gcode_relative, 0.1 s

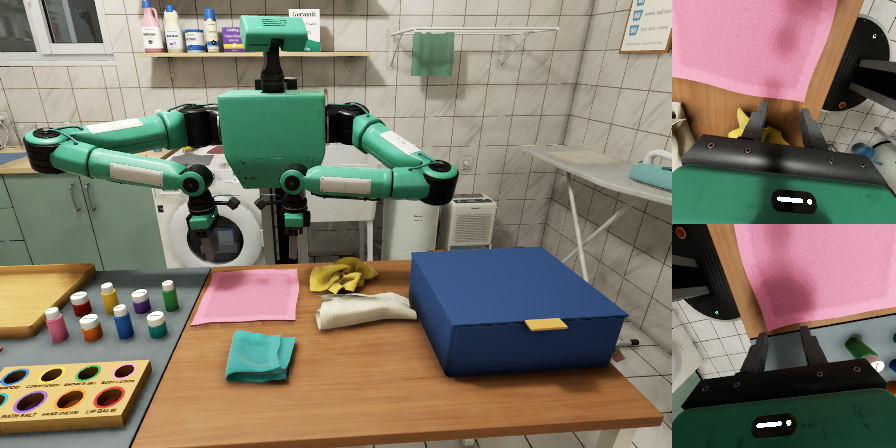R 383 -170 894, -1 7 -100, 100 -2 -1, 44. L 385 53 893, -2 -7 -100, -100 -4 2, 44. Base. Camera 1388 108 1391, -92 6 -39, 7 100 0

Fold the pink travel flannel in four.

T2 G91 G1 X-0.9 Y-1.3 Z-1.0 A-0.2 B0.1 C-0.7 S44.3
